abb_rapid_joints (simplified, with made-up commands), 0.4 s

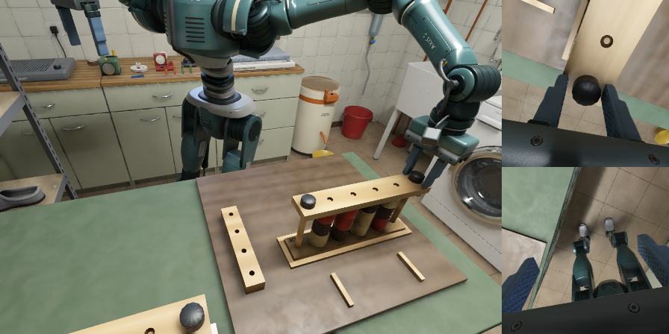R joints 115 10 -89 85 -66 97 -103, 416 21 384, 0 0 -100, 0 -100 0, 110. L joints 47 120 -85 76 -59 65 -76, 113 728 185, 0 -1 -100, -43 -90 1, 39. Torso joints 491. Base. Camera 706 691 544, -65 -46 -61, -60 80 4
T_ROB_R: MoveAbsJ [115.1,10.0,-89.4,85.1,-65.7,96.9,-103.4], v10, fine, tool0;
T_ROB_R: g_MoveTo 110.0;
T_ROB_L: MoveAbsJ [46.8,120.2,-85.0,76.2,-59.4,65.0,-75.6], v10, fine, tool0;
T_ROB_L: g_MoveTo 38.7;
Set_torso [491.2];
Set_base [0.0,0.0,0.0];

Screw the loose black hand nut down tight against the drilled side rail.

T_ROB_R: MoveAbsJ [115.1,10.1,-89.4,85.1,-65.7,96.8,-103.4], v10, fine, tool0;
T_ROB_L: MoveAbsJ [39.4,120.7,-83.6,76.4,-53.5,61.6,-29.0], v80, fine, tool0;
